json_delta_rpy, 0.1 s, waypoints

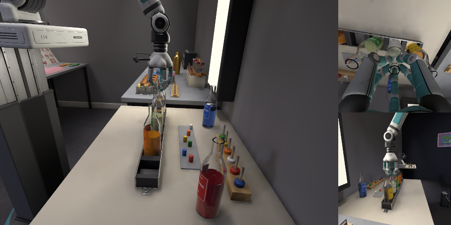R 559 105 195, 0 0 -100, 57 82 0, 19, tips 0 -21 146, 20 -7 147, 10 13 146, -9 12 145, -16 -5 146. Base. Camera 747 -640 401, -17 90 -39, 98 20 4

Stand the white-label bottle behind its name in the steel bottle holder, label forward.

{"arm": {"position": {"x": 0.0, "y": 0.0, "z": 2.0}, "thumb": {"thumb_x": 0.0, "thumb_y": -1.1, "thumb_z": 0.0}, "index": {"index_x": 1.0, "index_y": 0.0, "index_z": 0.0}, "middle": {"middle_x": 1.0, "middle_y": 0.1, "middle_z": 0.0}, "ring": {"ring_x": 0.0, "ring_y": 1.0, "ring_z": 0.0}, "little": {"little_x": -1.0, "little_y": -0.1, "little_z": 0.0}}}
